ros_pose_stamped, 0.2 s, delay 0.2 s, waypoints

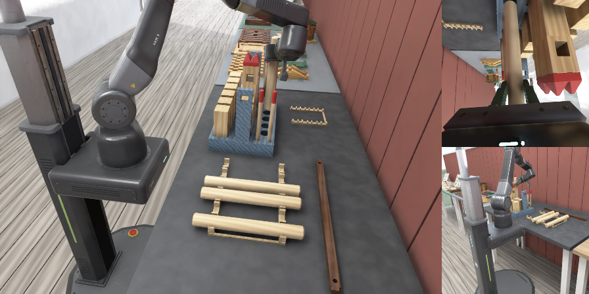R 508 380 1092, -20 84 -50, -97 -23 0, 33. Base. Camera 479 -756 1454, -12 82 -56, 99 15 1
pose: {position: {x: 0.5075, y: 0.3800, z: 1.0917}, orientation: {x: -0.678, y: 0.539, z: 0.392, w: 0.311}}
gripper: {position: 0.0329}
base: {forward: 0.0000, left: 0.0000, turn_left: 0.000}

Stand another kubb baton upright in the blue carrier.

pose: {position: {x: 0.5062, y: 0.3797, z: 1.0867}, orientation: {x: -0.677, y: 0.539, z: 0.392, w: 0.311}}
gripper: {position: 0.0230}
base: {forward: 0.0001, left: -0.0002, turn_left: 0.000}
